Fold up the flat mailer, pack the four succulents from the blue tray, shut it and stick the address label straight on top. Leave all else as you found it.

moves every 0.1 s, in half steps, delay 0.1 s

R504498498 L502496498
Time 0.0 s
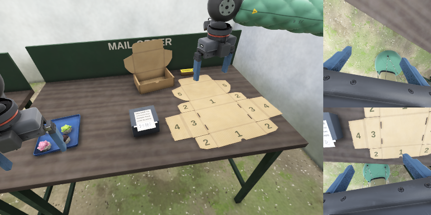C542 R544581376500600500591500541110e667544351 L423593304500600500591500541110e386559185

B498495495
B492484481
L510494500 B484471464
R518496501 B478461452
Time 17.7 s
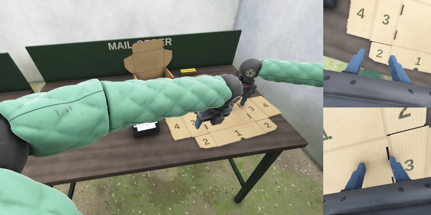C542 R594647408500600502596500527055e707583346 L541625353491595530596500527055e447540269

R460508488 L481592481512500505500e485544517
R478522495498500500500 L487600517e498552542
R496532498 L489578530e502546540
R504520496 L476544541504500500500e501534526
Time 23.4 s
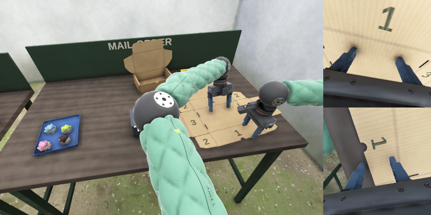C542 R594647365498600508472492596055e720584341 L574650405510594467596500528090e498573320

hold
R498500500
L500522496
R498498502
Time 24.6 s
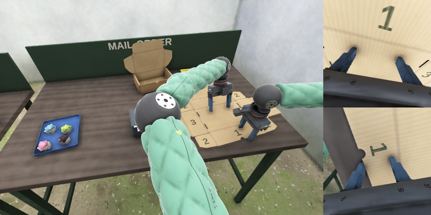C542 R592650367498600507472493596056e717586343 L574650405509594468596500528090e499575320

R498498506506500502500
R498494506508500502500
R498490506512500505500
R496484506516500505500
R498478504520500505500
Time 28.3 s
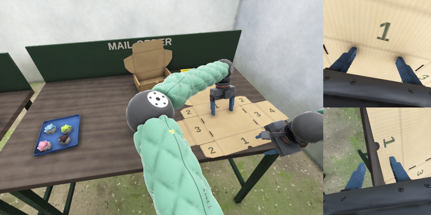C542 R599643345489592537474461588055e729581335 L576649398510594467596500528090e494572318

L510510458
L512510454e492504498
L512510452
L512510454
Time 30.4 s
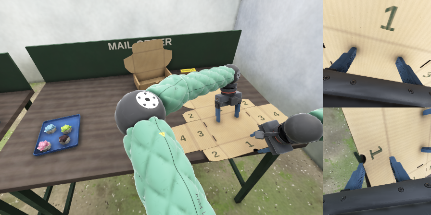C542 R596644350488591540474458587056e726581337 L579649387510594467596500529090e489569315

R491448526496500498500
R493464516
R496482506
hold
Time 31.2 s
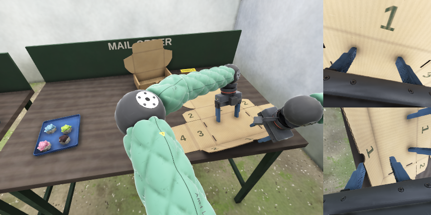C542 R594634357489591539474460588055e725577337 L579650387510594468596500529090e489569315

R477478569518500505500e486498507
R477494571526500507500e490508508
R479510565530500509500
R482524553532500509500
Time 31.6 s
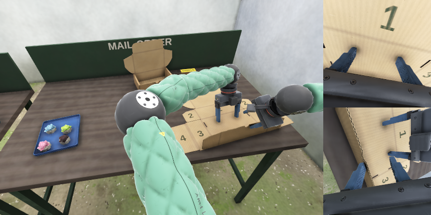C542 R589631372485585551476447581055e723578338 L579650387510594468596500529090e489569315

R486534541530500509500
R489540528524500507500
R493538518518500505500
R493536512
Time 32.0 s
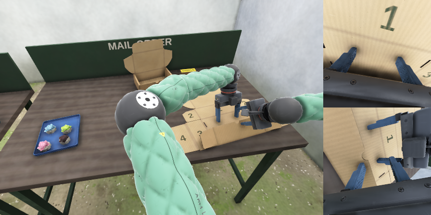C542 R587636379481574565479433571055e723583339 L579650387510594468596500529090e489569315

R496528508502500500500
R500500492490500496500
R507470470478500493500e498470496
R516456443466500491500e506458490
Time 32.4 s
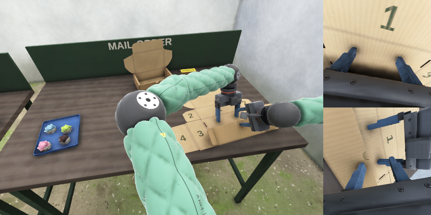C542 R587637378482575563478434572055e722582339 L579650387510594468596500529090e489569315

R521458419458500488500e506462490
R526484405470500491500e512484491
R530504401488506499500e524506489
R554512418491534516500e545524478
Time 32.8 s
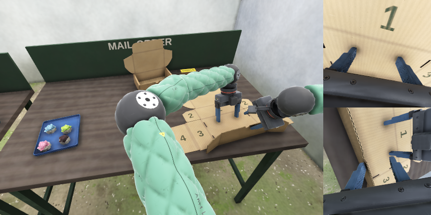C542 R592631361487588545475453585055e726577336 L579650387510594467596500529090e489569315

R574508443487566529500e570530465
R589514468484582537500e586538452
R591524490486584539500e588548446
R588532510486584539500e582554443
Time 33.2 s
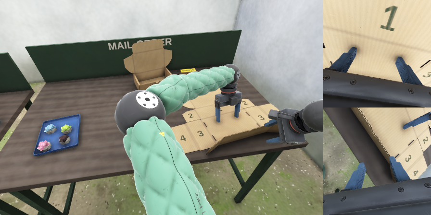C542 R609635351488589544528461588055e743584326 L579650387510594468596500529090e489569315

R585536522484584539500e579550439
R583538528484582537500
R581534535486580535500
R576526551489566530500
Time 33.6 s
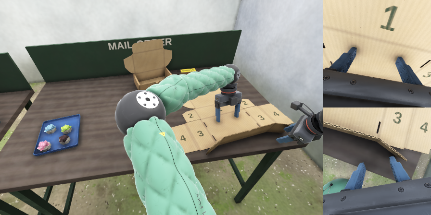C542 R625642355488590541577482561055e756592316 L579650387510594468596500529090e489569315

R563518563493548522500
R536508560497526512500
R510500556498508504500e494502508
R490496554492500498500e473490531
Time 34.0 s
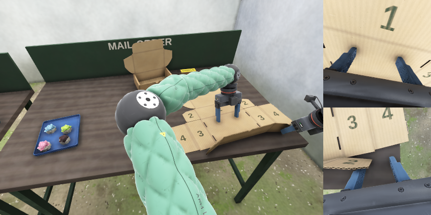C542 R639647369488591540596500528055e764597308 L579650387510594468596500529090e489569315

R476496555486500495500
R458496548482500493500
R444494540480500493500
R431498523484500493500
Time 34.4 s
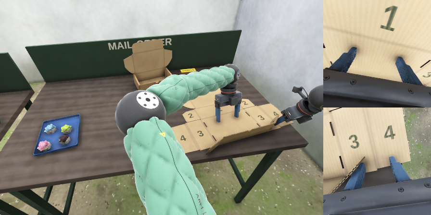C542 R634646379490594532596500528055e756595316 L579650387510594468596500529090e489570315

R426502507490500496500
R430506493490500498500e434496551
R441508481488500497500
R447508470486500495500
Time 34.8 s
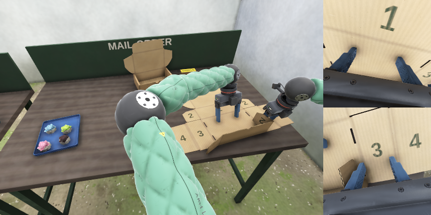C542 R618647382494598520596500528055e739593330 L579650387510594468596500529090e489570315

R454508458482500493500
R468504453482500493500
R480502451484500495500
R492500464488500497500
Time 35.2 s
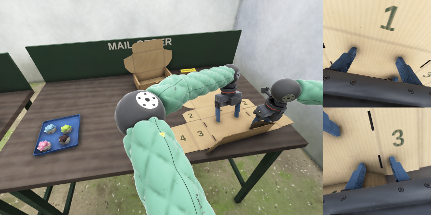C542 R610649373498600508596500528055e732593335 L579650387510594468596500529090e489570315

R501496486
R523486533502500500500
R549476568508500502500e527496483
R573472561510500502500e547492468
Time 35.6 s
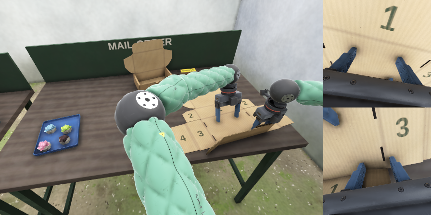C542 R611648373499600505596500528055e733594335 L579650387510594468596500529090e489570315

R583472534510500502500
R554482512
R518490505
hold
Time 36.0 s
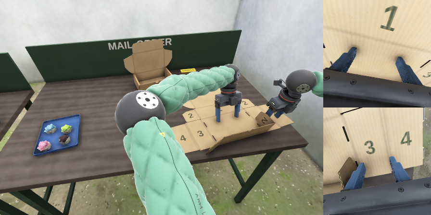C542 R626644382497599511596500528055e743592327 L579650387510594468596500529090e488570315

hold
hold
hold
hold
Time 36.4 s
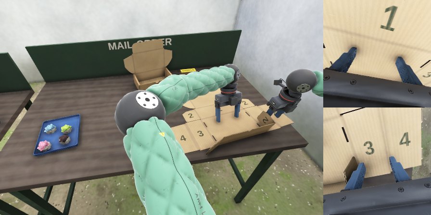C542 R626644383497599511596500528055e743592327 L579650387510594468596500529090e489570315

R491498512 L498488492500502500465e508498504
R483498527498500500500 L491454486502502500500e496480494
R474498539496500500500 L466428459514500505500e457448464
R468496543496500498500 L437424429528498507500e421428435
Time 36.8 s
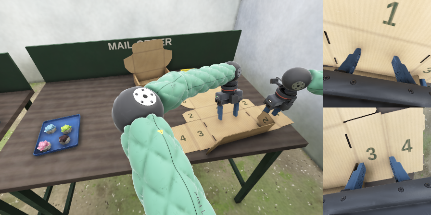C542 R624644387497599510596500528055e741592329 L577644386509595469596500528060e488566314

R456496538496500498500 L420430413536500510500e405424416
R449502530496500498500 L414442406538500512500e404434406
R443508518496500498500 L414450406538500512500e408442400
R440510503496500498500 L418454404538500512500e412450394
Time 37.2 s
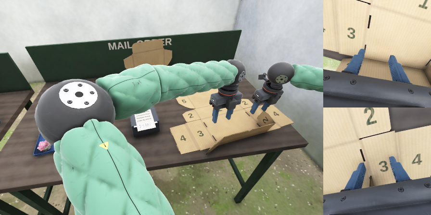C542 R614644395498600506596500528055e731591336 L561631367502600495596500529055e467549295

R438508491496500500500 L433466391538500512500e422458397
R439508481496500500500 L453480378538500512500e434468403
R439506479496500498500 L467492371538500512500e448474414
R441508479496500498500 L475508379534500511500e459486432
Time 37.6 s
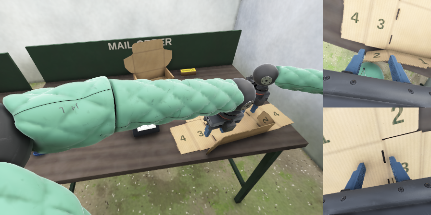C542 R601647393499600503596500528055e720592342 L548625344494597523596499529055e449538270

R449508484496500500500 L477552427524500509500e475516479
R462508488496500500500 L481592485510500504500e491546528
R480520497 L487600517e500554548
R494530498 L489580528500500500500e502546544
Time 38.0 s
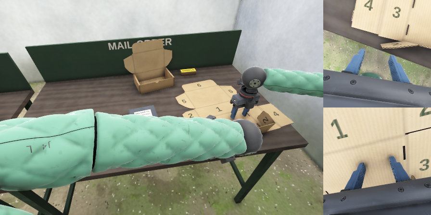C542 R591649390500600500596500528055e710593346 L543638332489592538596500529055e443539263

R502518496 L476542539504500502500e495534524
L464514553506500502500e490526506
L467500561498500498500e496520506
R500516494 L483496563488500495500e507514520
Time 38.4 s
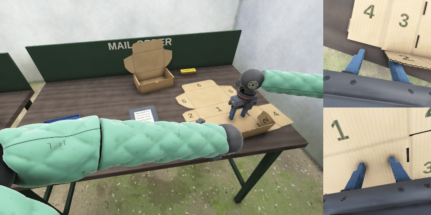C542 R591650391500600500596500528055e710593346 L537647344489592538596500528055e441547267

L505494562482500495500e526510541
L525496563480500495500e538510556
L546498558484500495500e551510566
L556500548488500495500e557508568
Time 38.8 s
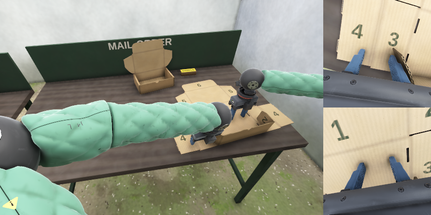C542 R591650391500600500596500528055e710593346 L541647357492596526596500528055e448547276

L561506533490500496500
L559508517488500495500
L558508500486500495500
L559508488484500495500
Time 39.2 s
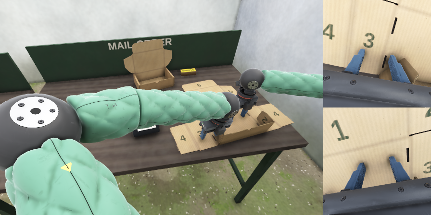C542 R591650391500600500596500528055e709593346 L554649362495599516596500528055e458549287

L553504476482500495500
L541502470482500495500e525512527
L525496475488500495500
L505494488
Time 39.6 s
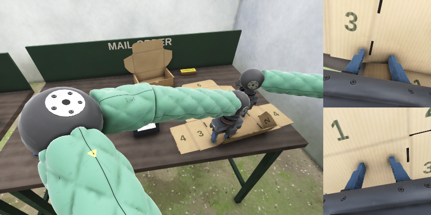C542 R591650391500600500596500528055e709593346 L563650357499600505596500528055e463550292

L459486512504500500500
L419478529510500502500
L401472510510500502500e444500448
R502512496 L406472488508500502500
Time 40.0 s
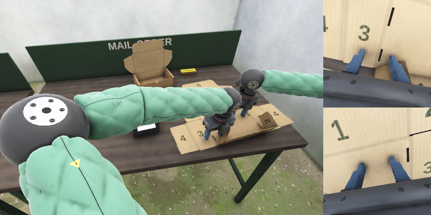C542 R591650391500600500596500528055e710593346 L549646360498600509596500528055e454550284

R508488500 L436480505504500500500
R517466513498500502500 L466494541498500496500
R546462546498500506500 L479502573494500494500e513532533
R573476573498500508500 L474502591492500492500e520534541
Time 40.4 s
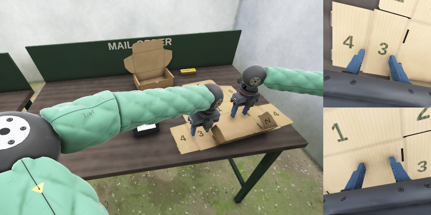C542 R594646393499600499596501528055e711593346 L540644365500600510596498528055e449552279

R584488586498500508500 L472502595492500492500e524538545
R582496586500500508500 L472500595494500492500
R571500573500500506500 L477500579496500492500
R556500556e504508498 L479500563496500494500
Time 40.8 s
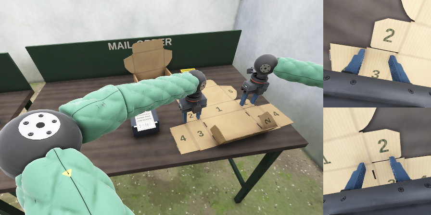C542 R612645413492600497596508528055e720595342 L533645387507600504595493529055e453560288

R529496529500500502500 L487498533498500496500
L496498508
hold
hold
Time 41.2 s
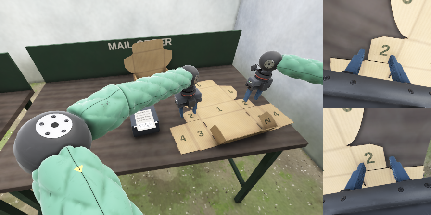C542 R616645417491600497595509528055e722594341 L532645392509600502595491529055e454562290

hold
R500500500
R498508498 L500508498
R496526496 L502526498e511518518
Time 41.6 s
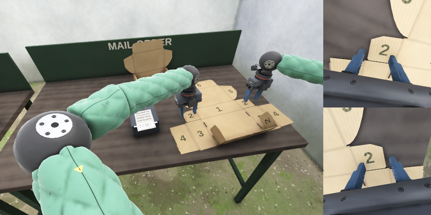C542 R616645417491600497595509528055e722594341 L532645392508600503595491529055e454562290

R492532496 L506530498
R490520496 L508520498
R486506493 L512508501
R480504491 L516502503
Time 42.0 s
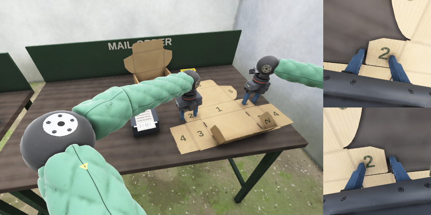C542 R615650417492600498596508528056e721596342 L533650392508600503595492529056e455563292

R480500491 L516500503
R488492495 L508492502
R488484493 L508484500
R486474493 L510474500
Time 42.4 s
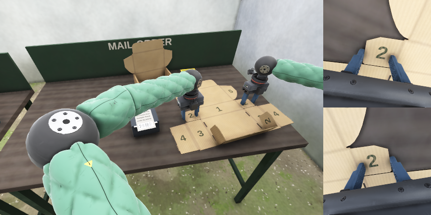C542 R614650417493600498596507528056e720596342 L534650393507600502595493529056e457563293

R484464491 L514466499
R478456491 L520458501e517494513
R472456489 L526456505e521492515
R467456487498500506500 L532456507502500494500e521498517
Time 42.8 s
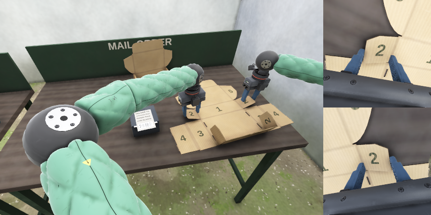C542 R612643416493600498596507528056e719594342 L536643393507600502595493529056e457560292

R482474491498500510500 L516476503502500490500e502516508
R514502503495498512500 L482504491505500488500e474528489
R534534509495500512500 L465534486505500488500e463542484
R526556505498500508500 L472556489502500490500e474550497
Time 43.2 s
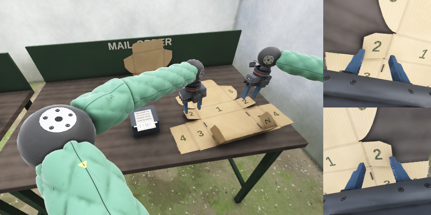C542 R613642417487599496595513528055e721595341 L535642393512599504595487529055e454561290

R512552501500500504500 L488552493e492544510
R502526498 L496528496e501528512
R500502496500500502500
R500494496
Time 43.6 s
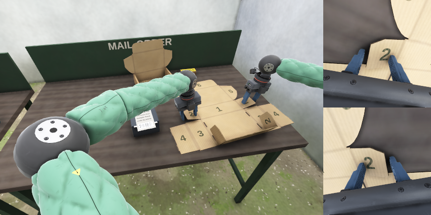C542 R615649417485599495595515528055e723598341 L533649392515599504595485529055e452565289

hold
hold
hold
hold
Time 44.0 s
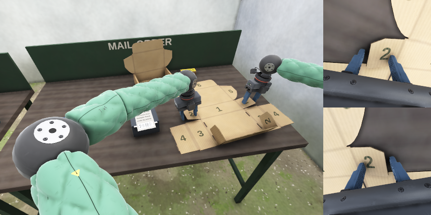C542 R615649417485599495595516528055e723598341 L533649392515599504595485529055e452565289

hold
R488480493500500498500 L510482502
R476464491502500496500 L522464507500500502500
R468450489 L532452507
R461446484e461478518 L540446508e539484528
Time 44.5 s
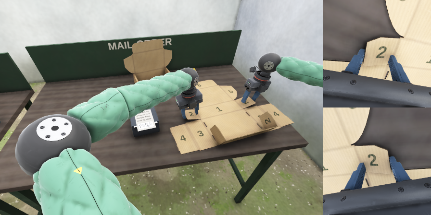C542 R613646416486599496595514528055e721597341 L535646393514599504595485529055e454564290

R451450484498500504500 L548452512502500498500e539490530
R445462482498500508500 L551462514502500492500e533504529
R441474481495500516500 L555476514505500482500e519522525
R445484482493500524500 L553484514507500474500e505536518
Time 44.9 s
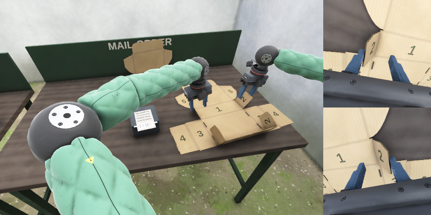C542 R603636413484599495595517528055e716592344 L545637396516599505594483528055e460560294

R449496482491500534500 L547494514511500468500
R451504484488500540500 L546502512514500463500
R461514486488500540500 L538514510512500460500
R466520489488500540500 L532522507512500458500
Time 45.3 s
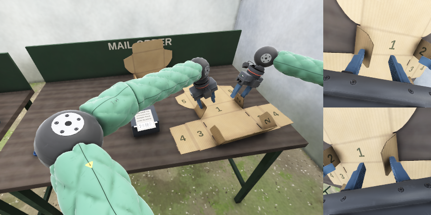C542 R592635410463592489588539526055e716599344 L556635399537592512588461526055e457567294

R476522491488500536500 L522524505512500464500e474584497
R482524491491500530500 L516524503509500470500e480576497
R488522493495500520500 L510522500507500478500e490560502
R492518496497500512500 L506520498505500488500e500548508
